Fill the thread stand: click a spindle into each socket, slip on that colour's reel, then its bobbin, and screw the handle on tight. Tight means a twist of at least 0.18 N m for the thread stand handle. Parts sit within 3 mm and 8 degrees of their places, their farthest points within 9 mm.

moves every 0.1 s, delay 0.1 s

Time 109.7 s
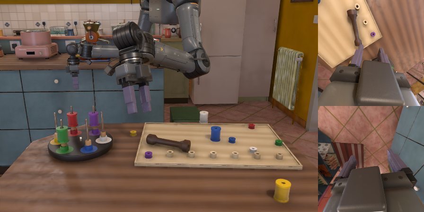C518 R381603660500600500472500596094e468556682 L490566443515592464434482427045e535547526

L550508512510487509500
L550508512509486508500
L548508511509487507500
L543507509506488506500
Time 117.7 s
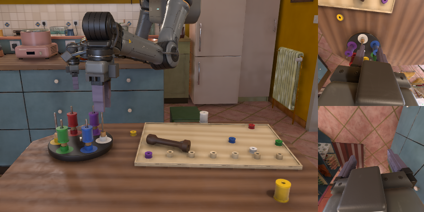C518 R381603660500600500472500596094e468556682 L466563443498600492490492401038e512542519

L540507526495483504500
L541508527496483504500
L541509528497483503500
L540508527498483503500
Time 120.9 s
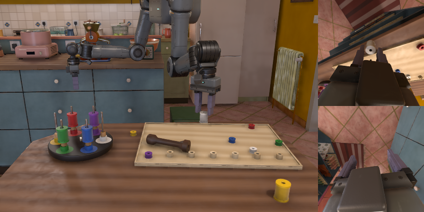C518 R381603660500600500472500596094e468556682 L540587495500600500581500441038e523559580

L500515500
L500506499
L500502500
hold
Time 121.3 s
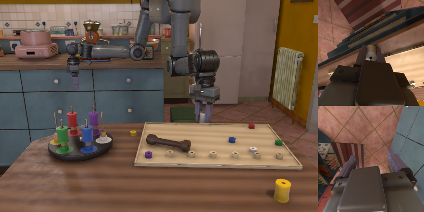C518 R381603660500600500472500596094e468556682 L540594495500600500581500441029e523558582

hold
L500502501500500500495
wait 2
Le504500501
Le514500503
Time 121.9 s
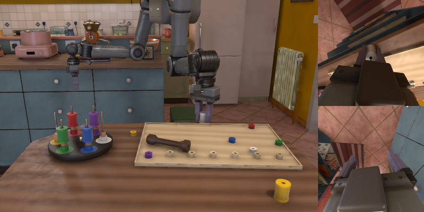C518 R381603660500600500472500596094e468556682 L540594495500600500581500441028e524558582

Le523500503
Le526499502
Le526498500
Le526497498
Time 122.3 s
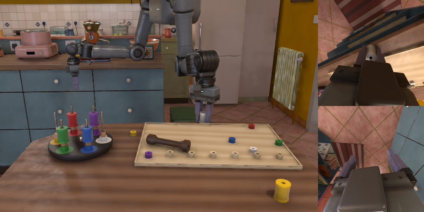C518 R381603660500600500472500596094e468556682 L540594495500600500581500441028e531558583

Le527496496
Le527495494
Le528495492
Le528494490
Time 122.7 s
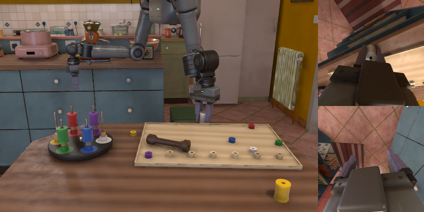C518 R381603660500600500472500596094e468556682 L540594495500600500581500441028e543557581

Le527493489
L498495500e524493488
L496484499e516495491
L487475492499503500500e497501493
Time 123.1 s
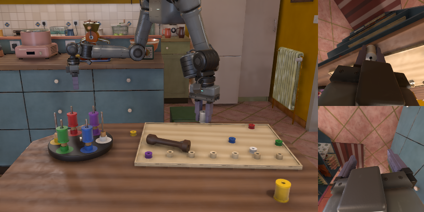C518 R381603660500600500472500596094e468556682 L540591495500600500581500441028e556553575

L476473484497507500500e471510494
L468476480496509500500e465512491
L466482480495511500500e478507486
L467487478494512500500
